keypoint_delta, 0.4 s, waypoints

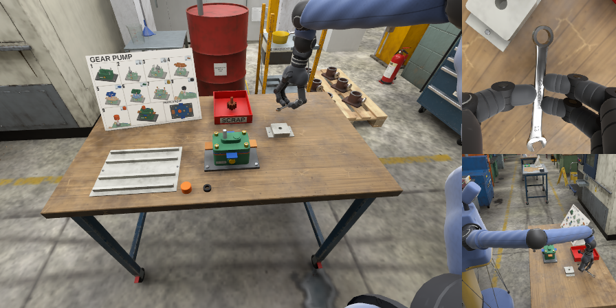R 251 523 828, -7 100 -6, -64 0 76, 5, tips 0 -14 158, 15 13 161, -15 13 161. Base. Head -12 45. Camera 586, 0 71 71, 100 0 0

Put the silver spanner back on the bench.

R503553505498500507505499500t500504498i500494497m500494496
